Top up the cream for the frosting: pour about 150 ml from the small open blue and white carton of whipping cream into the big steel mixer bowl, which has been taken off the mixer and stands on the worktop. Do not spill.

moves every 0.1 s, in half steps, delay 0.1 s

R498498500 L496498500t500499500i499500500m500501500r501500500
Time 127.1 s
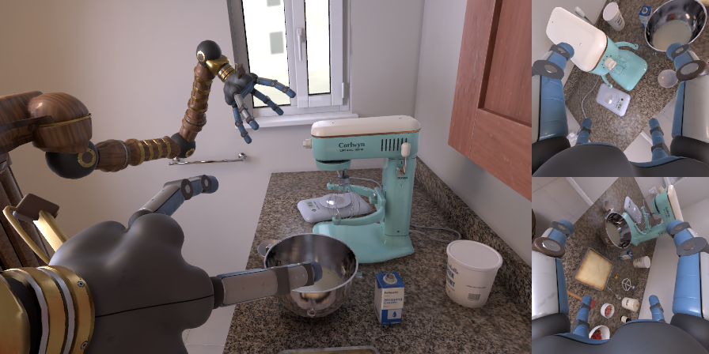C522 R482558318528556578596481479195t500390679i609500679m500609679r391500679e393594244 L499552499561575473462498407196t500610679i610500679m500390679r390500679e406583555

L491498493t500494500i494500500m500506500r506500500e494490505
L481496482502502500500t500488500i488500500m500512500r512500500e479474516
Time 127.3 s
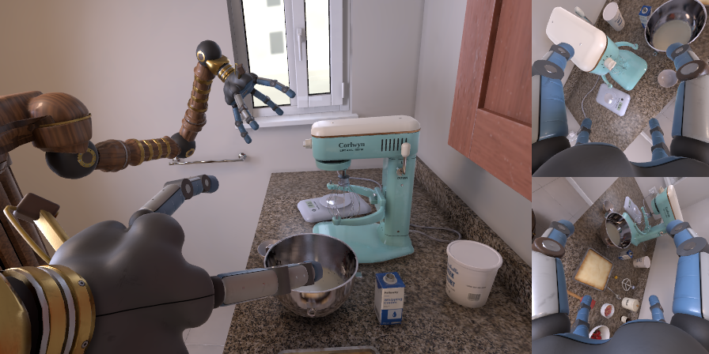C522 R482558318527556578596482479195t500390679i609500679m500609679r391500679e393594244 L498552499561575473462498407196t500608679i608500679m500392679r392500679e405582556

L471494467504502500500t500489500i488500500m500512500r512500500e472456522
L462494455504504502500t500491500i489500500m500511500r511500500e466440525
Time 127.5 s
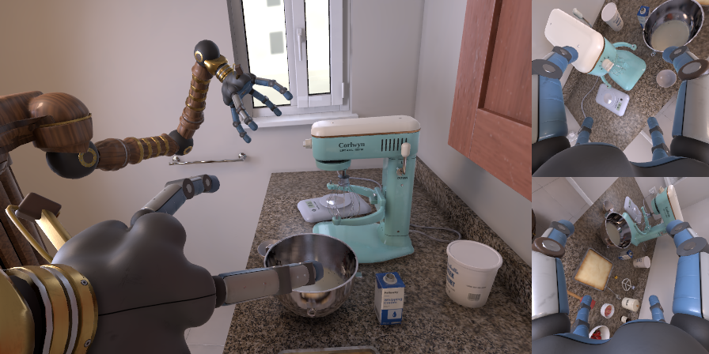C522 R482558318527556578596482480195t500390679i609500679m500609679r391500679e393594244 L497551497561575474462499408182t500601679i601500679m500399679r399500679e403580557

L461496437506506504500t500494500i489500500m500511500r511500500e472422522
L465500417510510505500t500495500i489500500m500511500r511500500e503432506
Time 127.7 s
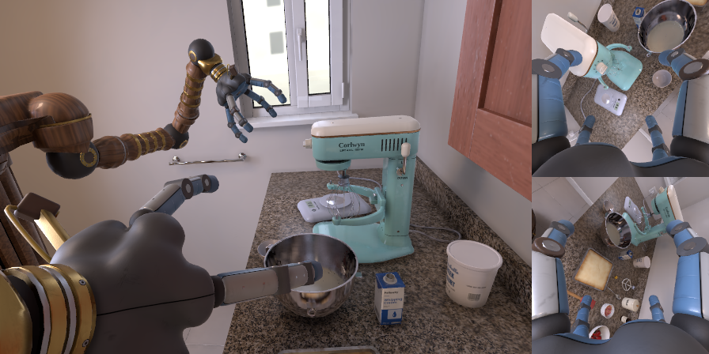C522 R482558318527556578596482479195t500390679i609500679m500609679r391500679e393594244 L492551491560576475461500408170t500595679i594500679m500406679r406500679e399573560

L476506406511512507500t500495500i489500500m500511500r511500500
L492512399513512509500t500493500i489500500m500511500r511500500
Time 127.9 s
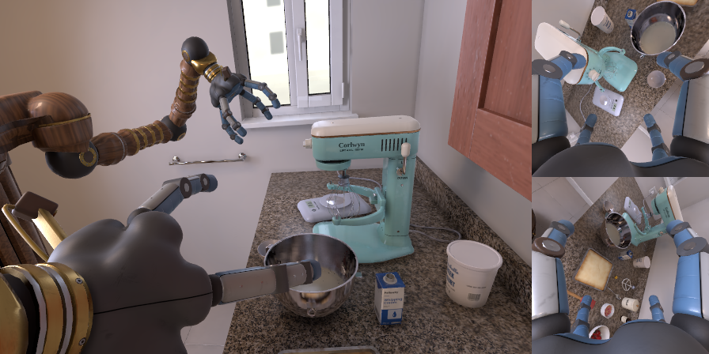C522 R482558318528556578596481479195t500390679i609500679m500609679r391500679e393594244 L489552482557578476457503410160t500592679i587500679m500413679r413500679e399565561

L510516401513514509500t500492500i489500500m500511500r511500500
R496500498 L522520405513514509500t500491500i488500500m500512500r512500500
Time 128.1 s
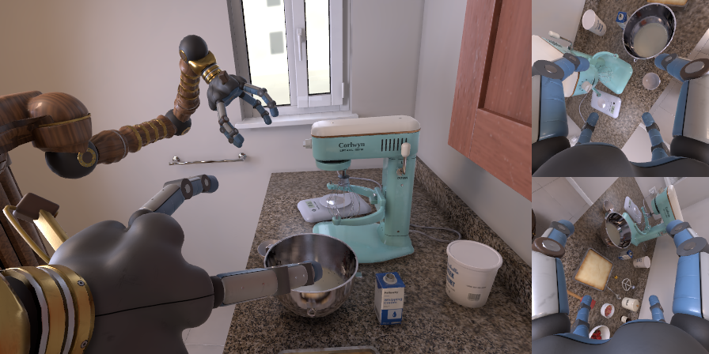C522 R482558318527556578596482479195t500390679i609500679m500609679r391500679e393594244 L489554471553582478453507412149t500588679i581500679m500419679r419500679e405559558

L532522410511514509500t500491500i488500500m500512500r512500500
L537524415511514507500t500491500i488500500m500512500r512500500
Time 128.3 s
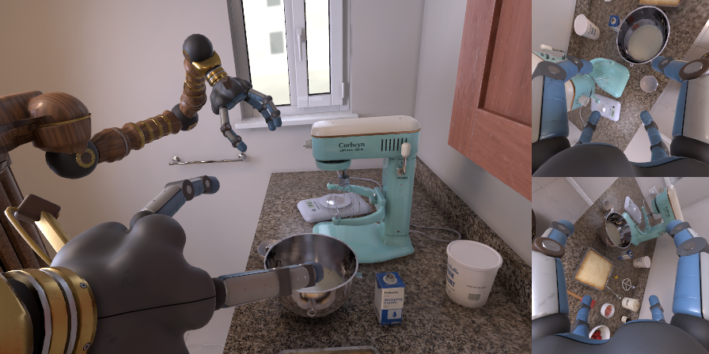C522 R482559318527556578596482479195t500390679i609500679m500609679r391500679e393594244 L493557458548585480447510416133t500581679i572500679m500428679r428500679e419552551

R496498502 L545528419511514507500t500491500i488500500m500512500r512500500
R498498502 L551532422511514509500t500491500i489500500m500511500r511500500
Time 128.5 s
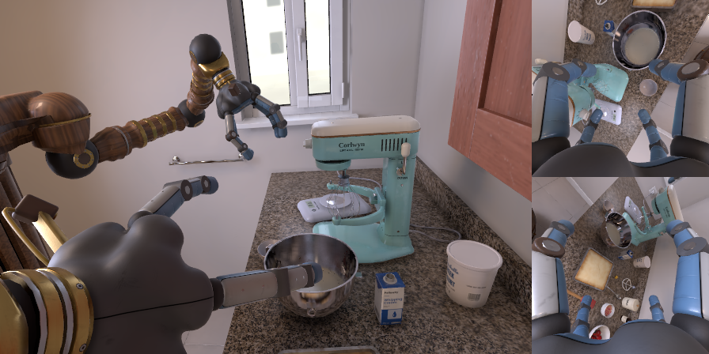C522 R482558318527556578596482479195t500390679i609500679m500609679r391500679e393594244 L498560449544588482442512419121t500575679i565500679m500435679r435500679e427548544

L556534426511514509500t500490500i495500500m500505500r505500500e578490430
L560534431511514507500t500488500i496500500m500504500r504500500e574494426
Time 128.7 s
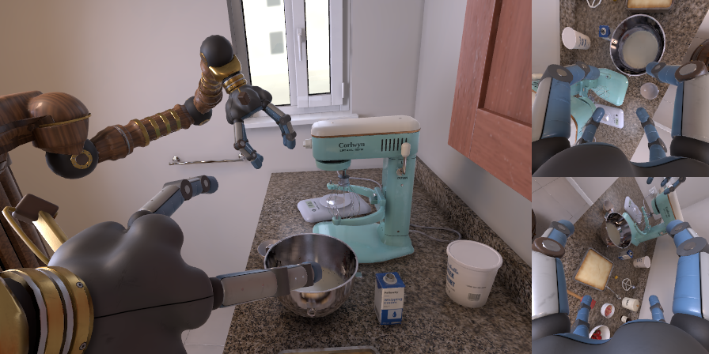C522 R482559318527556578596482479195t500390679i609500679m500609679r391500679e393594244 L504564441540590484438513423109t500569679i560500679m500440679r440500679e436546537

L562536435511514507500t500488500e566498429
L563538439509514507500t500495499i488500498m500512498r512500498
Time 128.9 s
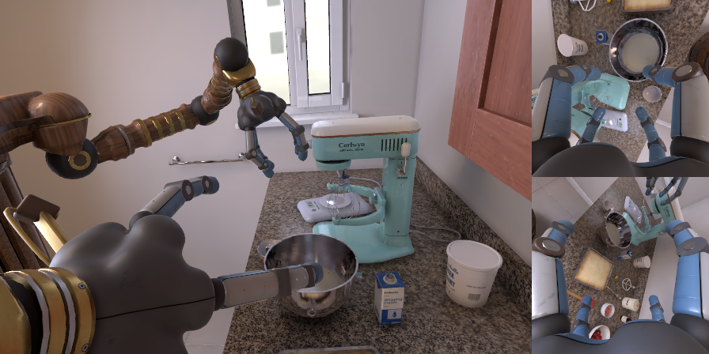C522 R482559318527556578596482479195t500390679i609500679m500609679r391500679e393594244 L510567435537592485434514426103t500563679i559500679m500441679r441500679e440546533

L565540441509514507500t500498500i499500500m500501500r501500500
L567542443509512507500t500498500i501500500m500499500r499500500
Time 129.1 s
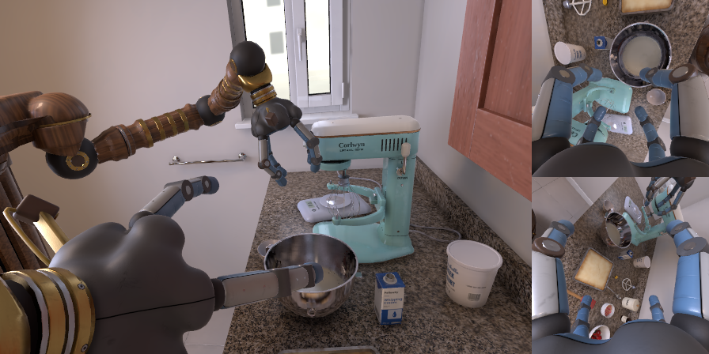C522 R482559318527556578596482479195t500390679i609500679m500609679r391500679e393594244 L517572428532594487430515430094t500559679i554500678m500446678r446500678e446545525

L569546447507512507500
L570548452507514507500
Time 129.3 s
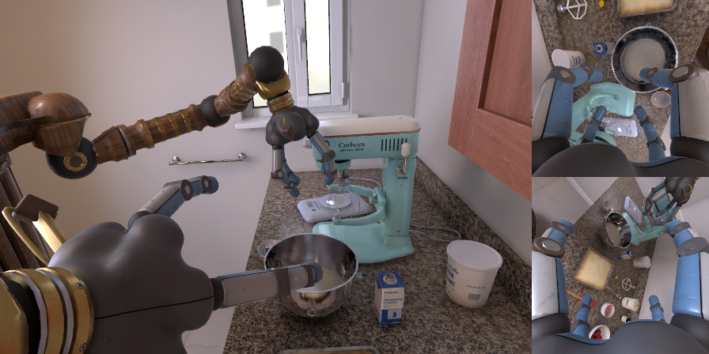C522 R482559318527556578596482479195t500390679i609500679m500609679r391500679e393594244 L526579420527596489425514435095t500558679i556500679m500444679r444500679e455545512

L570550456508514505500
L570550458506512504500
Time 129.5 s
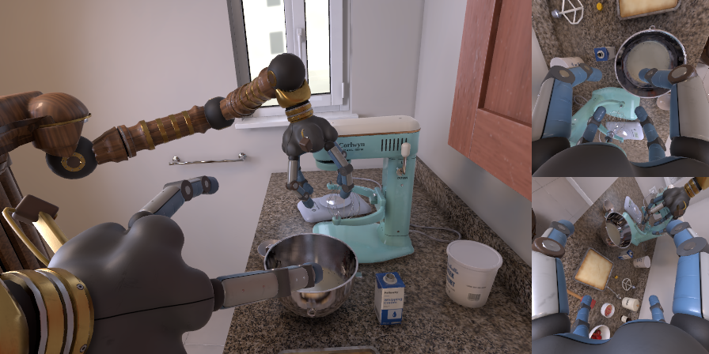C522 R482559318527556578596482479195t500390679i609500679m500609679r391500679e393594244 L534584414524597491421514440095t500557679i557500679m500443679r443500679e459546503

L569554462505510506500e537524413
L569560466505512506500
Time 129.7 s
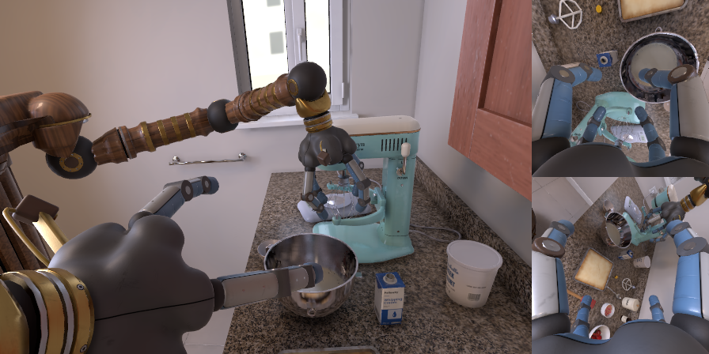C522 R482559318527556578596482479195t500390679i609500679m500609679r391500679e393594244 L540588411521597492419513443095t500557679i557500679m500443679r443500679e461546499

L569564470506512504500
L566566473506510504500
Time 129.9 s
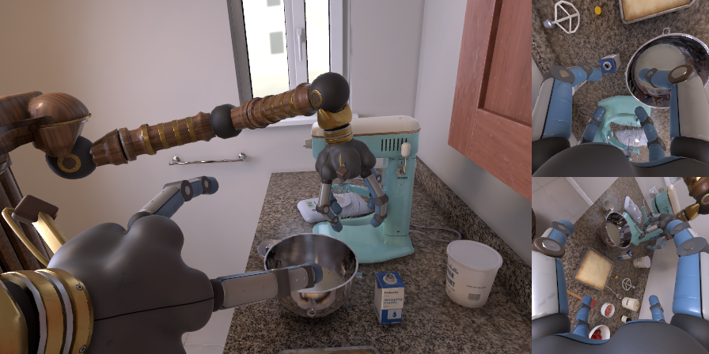C522 R482559317527556578596482479195t500390679i609500679m500609679r391500679e393594244 L549597406517598494415511448095t500557679i557500679m500443679r443500679e466550484

L564570479506510504500
L559576487506510504500
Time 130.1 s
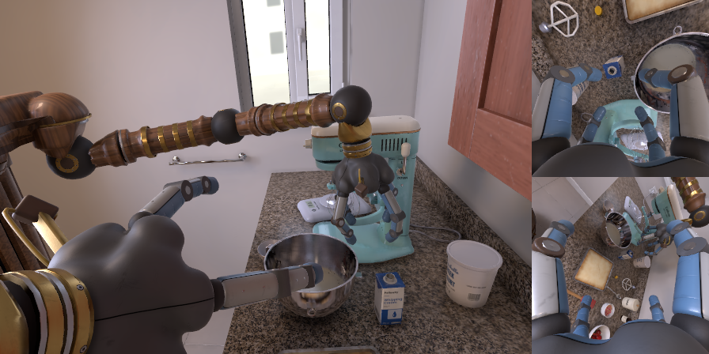C522 R482559318527556578596482479195t500390679i609500679m500609679r391500679e393594244 L557605403513599496413510452095t500557679i557500679m500443679r443500679e468552474

L550574496504508502500
L538566503
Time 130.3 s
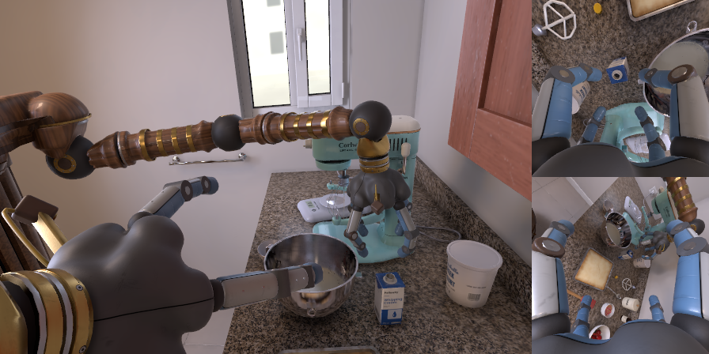C522 R482559317527556578596482479195t500390679i609500679m500609679r391500679e393594244 L561611402511599497412508454095t500557679i557500679m500443679r443500679e469553469

L525552508500502498500
L515540509
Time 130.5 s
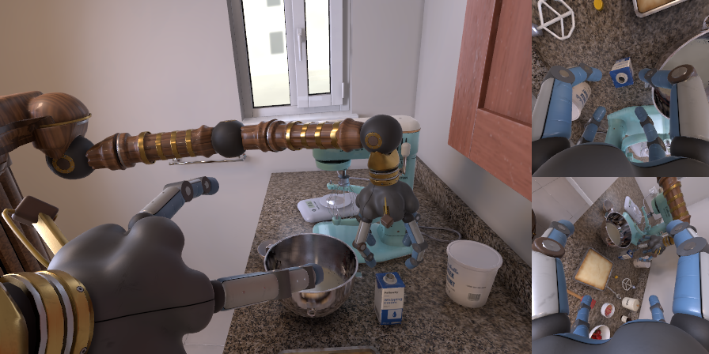C522 R482559317527556578596482479195t500390679i609500679m500609679r391500679e393594244 L565618402511599497411508455095t500557679i557500679m500443679r443500679e470556463

L507524509
L501510506
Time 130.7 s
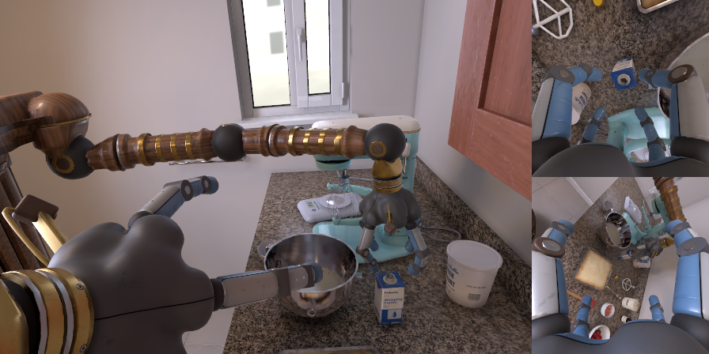C522 R482559318527556578596482479195t500390679i609500679m500609679r391500679e393594244 L567622402511599497411508456095t500557679i557500679m500443679r443500679e470558460

hold
hold
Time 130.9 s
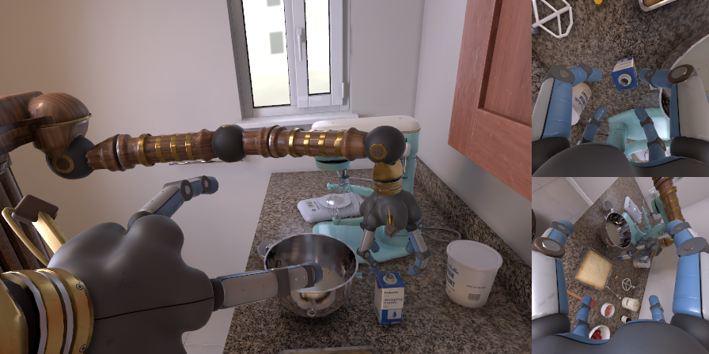C522 R482559318527556578596482479195t500390679i609500679m500609679r391500679e393594244 L567623402511599497411509455095t500557679i557500679m500443679r443500679e470558460

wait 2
L496498504
L494496505
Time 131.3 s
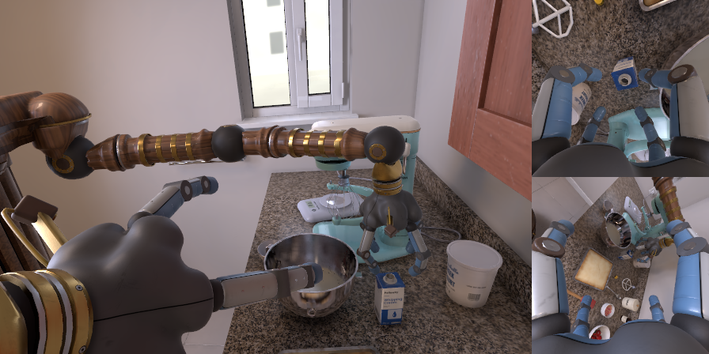C522 R482559318527556578596482479195t500390679i609500679m500609679r391500679e393594244 L567623402512599497411509455095t500557679i557500679m500443679r443500679e470559460

hold
hold
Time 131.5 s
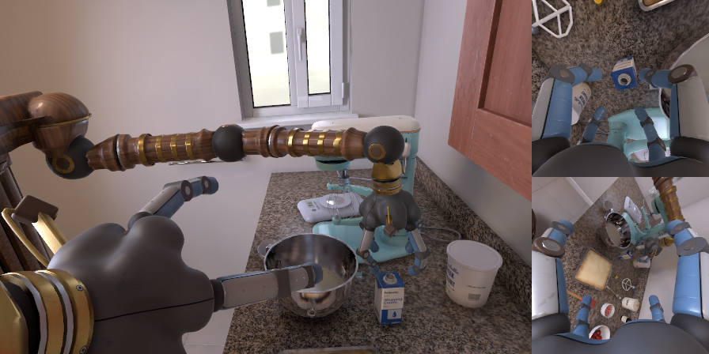C522 R482559318527556578596482479195t500390679i609500679m500609679r391500679e393594244 L567623403512599497411509455095t500557679i557500679m500443679r443500679e470559461

hold
L496512502
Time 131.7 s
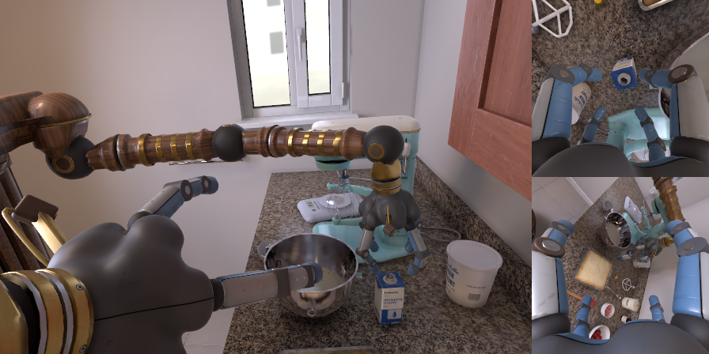C522 R482559318527556578596482479195t500390679i609500679m500609679r391500679e393594244 L567623403512599497411509455095t500557679i557500679m500443679r443500679e470558461

L494530501
L494550501502500502500
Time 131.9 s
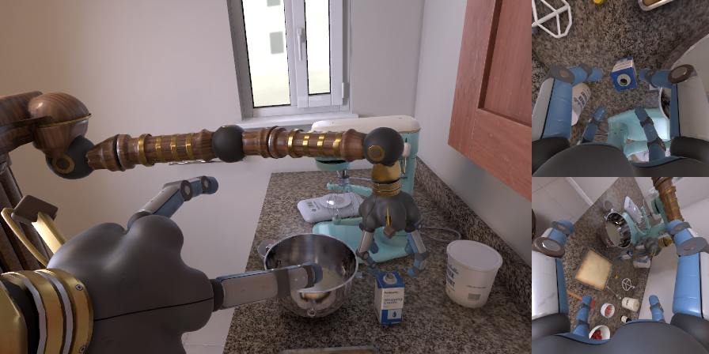C522 R482559318527556578596482479195t500390679i609500679m500609679r391500679e393594244 L567625402511599497411509455095t500557679i557500679m500443679r443500679e470559461

L496562500502500504500
L496566498
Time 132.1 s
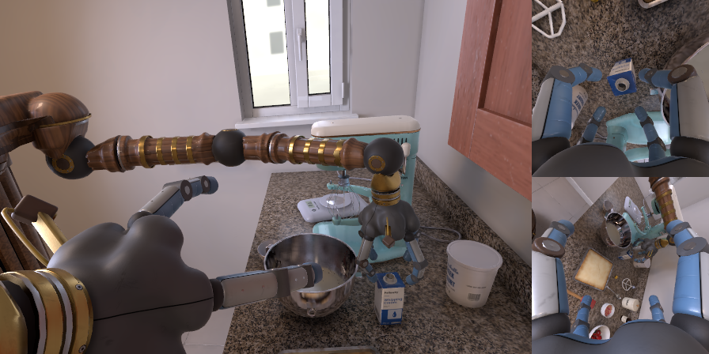C522 R482559318527556578596482479195t500390679i609500679m500609679r391500679e393594244 L566631402510599498411508456095t500557679i557500679m500443679r443500679e470562460

L496564500
L496556502
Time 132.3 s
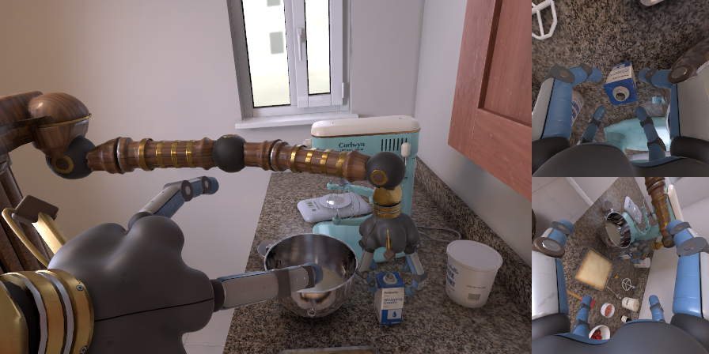C522 R482559317527556578596482479195t500390679i609500679m500609679r391500679e393594244 L566639402509600498411507455095t500557679i557500679m500443679r443500679e470565458

L496546504
L496532504
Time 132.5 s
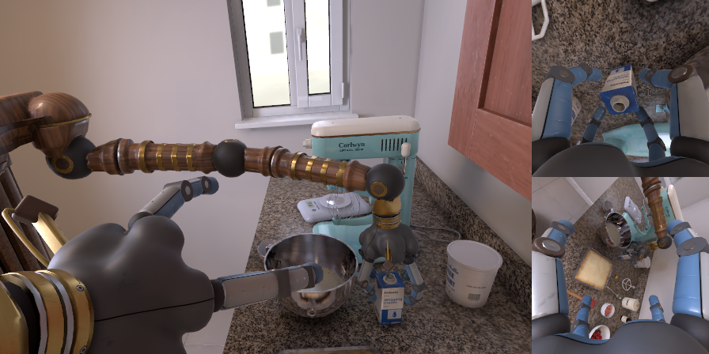C522 R482559318527556578596482479195t500390679i609500679m500609679r391500679e393594244 L566646402509600498411507455095t500557679i557500679m500443679r443500679e469570457

L496522504
L496512504
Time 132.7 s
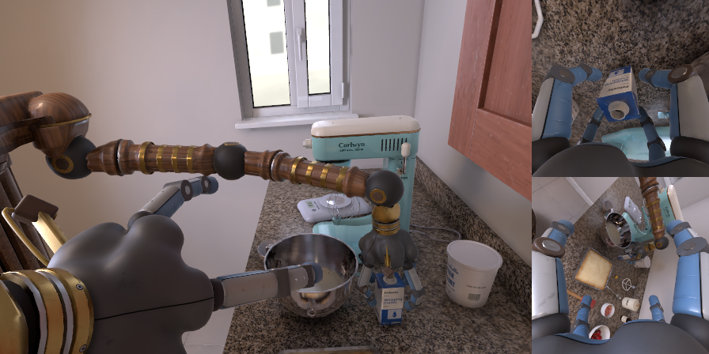C522 R482559318527556578596482479195t500390679i609500679m500609679r391500679e393594244 L566648402509600498411507455095t500557679i557500679m500443679r443500679e469570457

L496502502
hold
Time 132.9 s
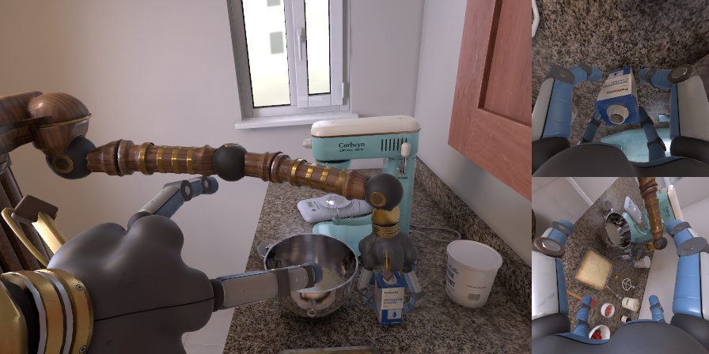C522 R482559318527556578596482479195t500390679i609500679m500609679r391500679e393594244 L566649402509600498411507455095t500557679i557500679m500443679r443500679e469571457

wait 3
Lt500495500i495500500m500505500r505500500
hold
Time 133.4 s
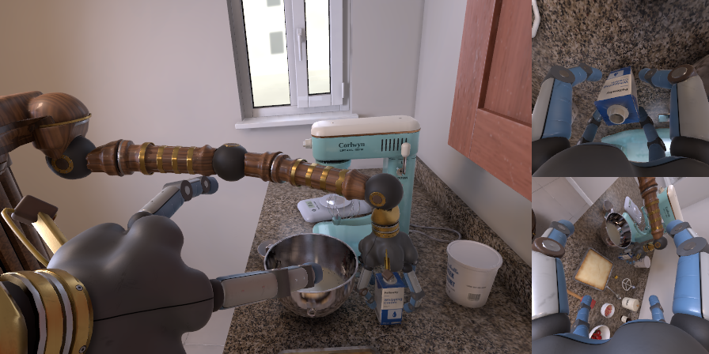C522 R482559318527556578596482479195t500390679i609500679m500609679r391500679e393594244 L566649402510600498411508455095t500557679i557500679m500443679r443500679e469571457

Lt500495500i495500500m500505500r505500500
Lt500495500i495500500m500505500r505500500
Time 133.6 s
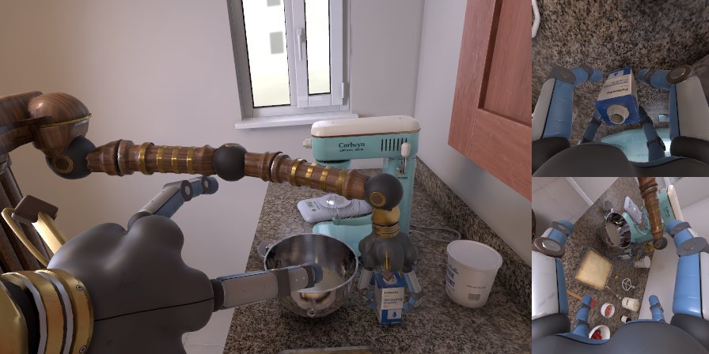C522 R482559318527556578596482479195t500390679i609500679m500609679r391500679e393594244 L566649402510600498411508455086t500553679i553500679m500447679r447500679e469571457

Lt500495500i495500500m500505500r505500500
Lt500495500i495500500m500505500r505500500
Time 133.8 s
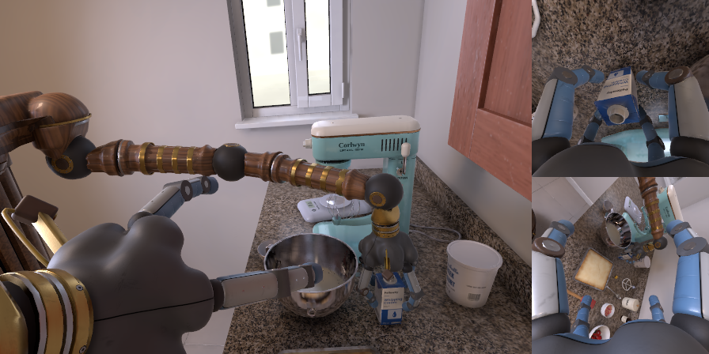C522 R482559318527556578596482479195t500390679i609500679m500609679r391500679e393594244 L566649402510600498411508455083t500551679i551500679m500449679r449500679e469571457

Lt500495500i495500500m500505500r505500500
Lt500495500i495500500m500505500r505500500
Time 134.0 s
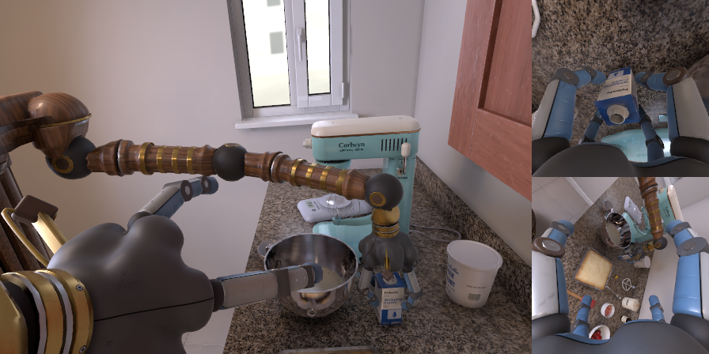C522 R482559318527556578596482479195t500390679i609500679m500609679r391500679e393594244 L566649402510600498411508455075t500547679i548500679m500452679r452500679e469571457

Lt500495500i495500500m500505500r505500500
Lt500495500i495500500m500505500r505500500
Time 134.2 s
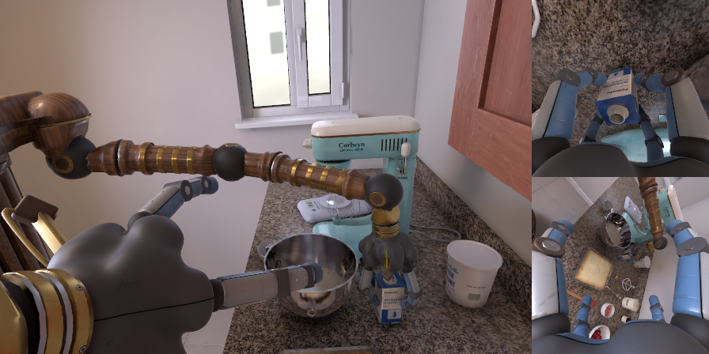C522 R482559318527556578596482479195t500390679i609500679m500609679r391500679e393594244 L566649402510600498411508455070t500544679i545500679m500455679r455500679e469571457

Lt500495500i495500500m500505500r505500500
Lt500500499i495500500m500505500r505500500
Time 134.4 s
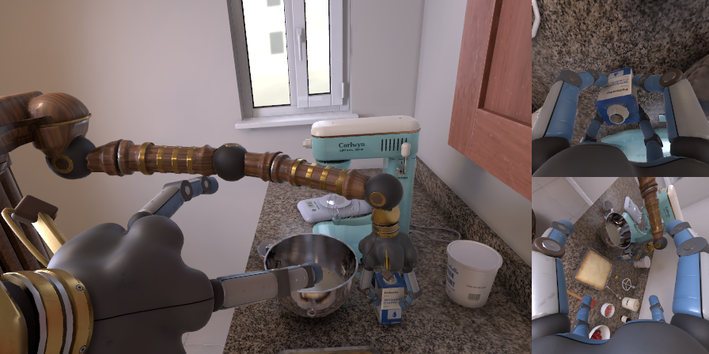C522 R482559318527556578596482479195t500390679i609500679m500609679r391500679e393594244 L566649402510600498411508455065t500542679i543500679m500457679r457500679e469571457

Lt500501500i495500500m500505500r505500500
Lt500497499i497500499m500502499r502500499
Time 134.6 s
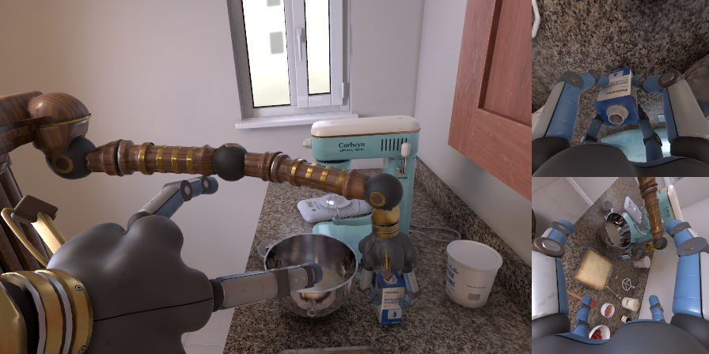C522 R482559317527556578596482479195t500390679i609500679m500609679r391500679e393594244 L566649402510600498411508455062t500541679i540500679m500460679r460500679e469571457

Lt500491497i491500496m500509496r509500496
Lt500486495i484499493m500515493r515500493
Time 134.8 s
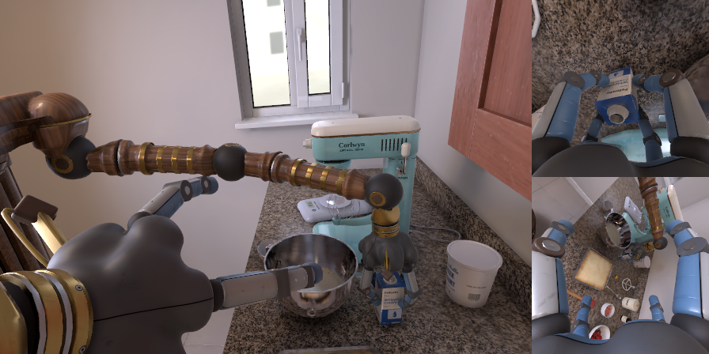C522 R482559318527556578596482479195t500390679i609500679m500609679r391500679e393594244 L566649402510600498411508455061t500541679i540500679m500461679r460500679e469571457

Lt500486495i482500493m500518493r518500493
hold
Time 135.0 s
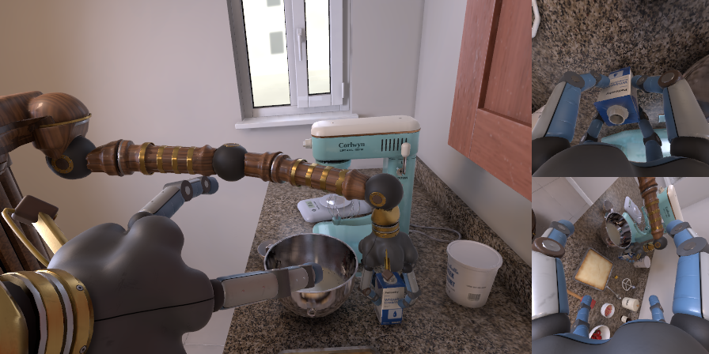C522 R482559318527556578596482479195t500390679i609500679m500609679r391500679e393594244 L566649402509600498411508455058t500539678i539500678m500462678r461500678e469571457

Lm502517494
Lm502516494r516499494
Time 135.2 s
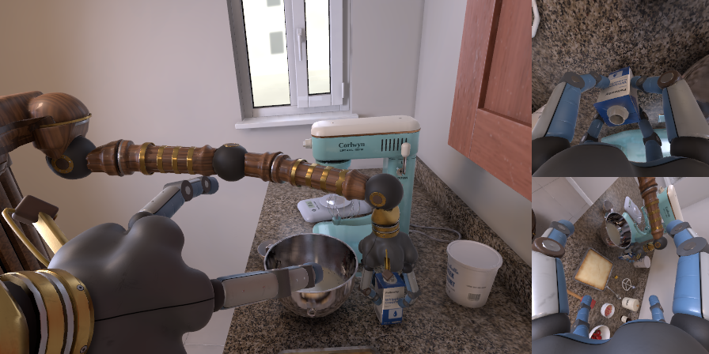C522 R482559318527556578596482479195t500390679i609500679m500609679r391500679e393594244 L566649402509600498411507455056t500538678i538499678m499462678r462500678e469571457

hold
hold
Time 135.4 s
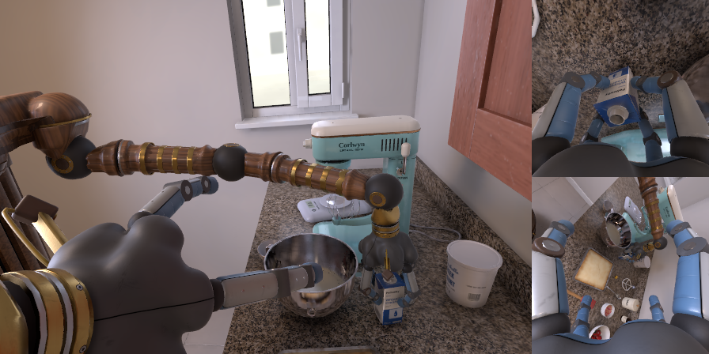C522 R482559318527556578596482479195t500390679i609500679m500609679r391500679e393594244 L566649402509600498411507455053t500537678i537499678m500464678r464500678e469571457

hold
L496496502
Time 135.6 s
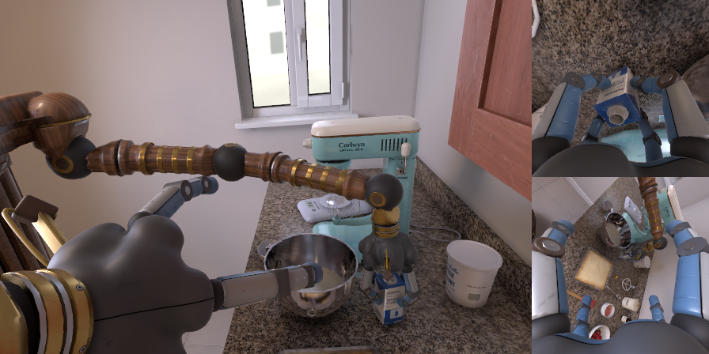C522 R482559318527556578596482479195t500390679i609500679m500609679r391500679e393594244 L566649402509600498411507455053t500537678i537499678m500464678r464500678e469571457

hold
hold
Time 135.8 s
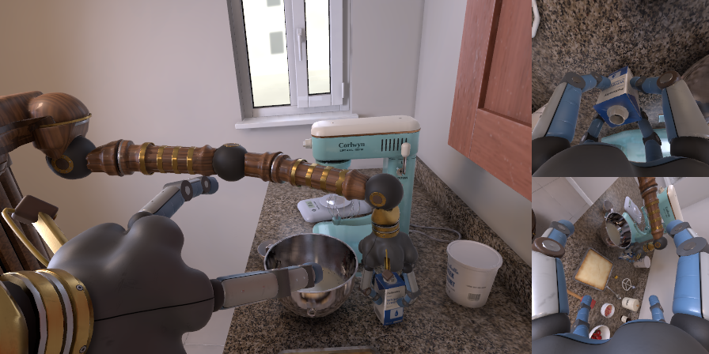C522 R482559318527556578596482479195t500390679i609500679m500609679r391500679e393594244 L566649402509600498411507455053t500537678i537499678m500464678r464500678e469571457

hold
L498480502
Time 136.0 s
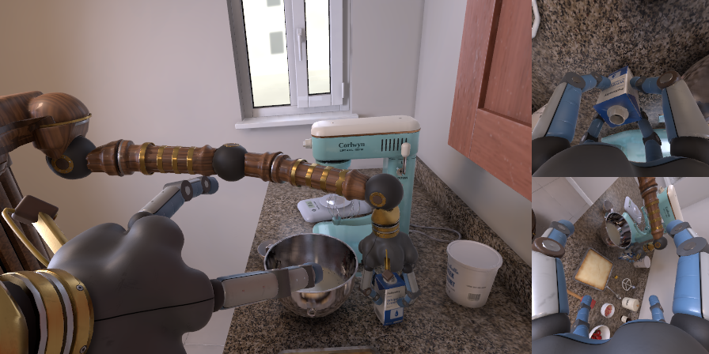C522 R482559318527556578596482479195t500390679i609500679m500609679r391500679e393594244 L566649402509600498411508455053t500537678i537499678m500464678r464500678e469571457

L498464502i485502494r514498494
L498446502
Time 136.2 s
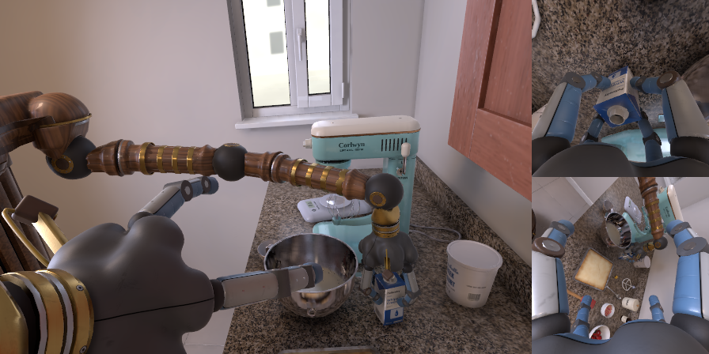C522 R482559318527556578596482479195t500390679i609500679m500609679r391500679e393594244 L567647402510600498411508455053t500537678i537499678m500464678r464500678e469570457

L498432504
L500412502
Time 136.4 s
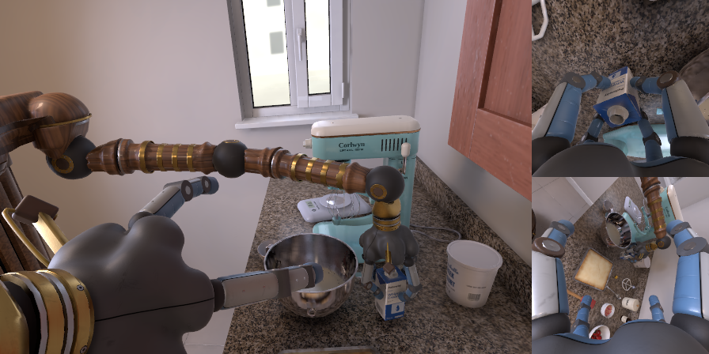C522 R482559318527556578596482479195t500390679i609500679m500609679r391500679e393594244 L567641402510600498411508456053t500537678i537500678m500464678r464500678e469566458

L500400502
L498394500500498500500
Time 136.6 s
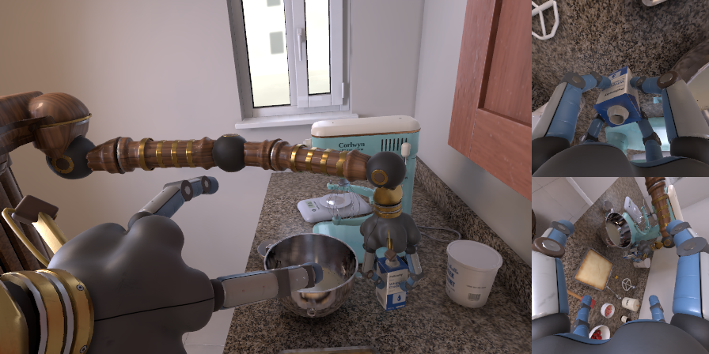C522 R482559318527556578596482479195t500390679i609500679m500609679r391500679e393594244 L567631402510599498411508455053t500537678i537500678m500464678r464500678e470560457

L490396501498492502500
L480406504490484503500e500470506
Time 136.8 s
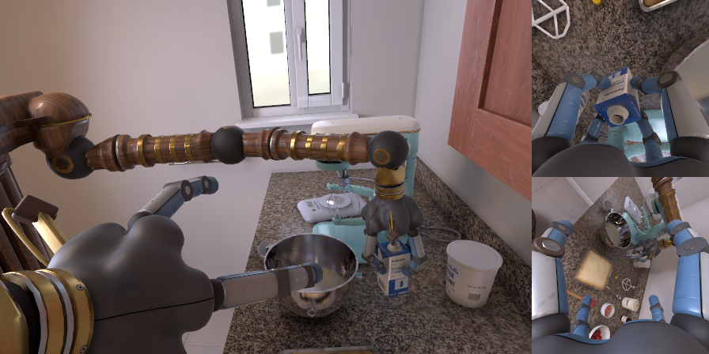C522 R482559318527556578596482479195t500390679i609500679m500609679r391500679e393594244 L567620401510600498411508454053t500537678i537500678m500464678r464500678e470554457

L471420510482478504500
L463442513477476506500
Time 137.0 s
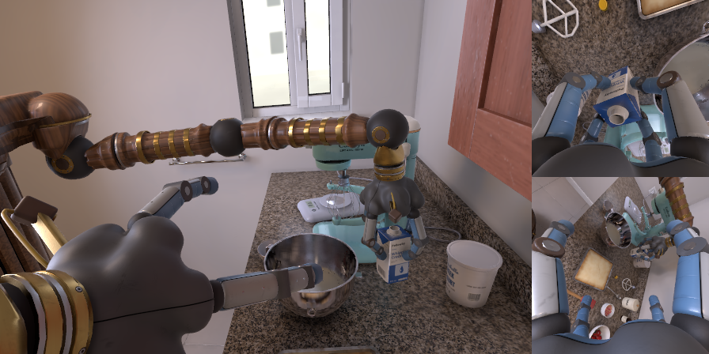C522 R482559317527556578596482479195t500390679i609500679m500609679r391500679e393594244 L565610401509599493415504448053t500537678i537500678m500464678r464500678e469553463

L455458512475474506500
L447474512474474504500m500514494r514497494
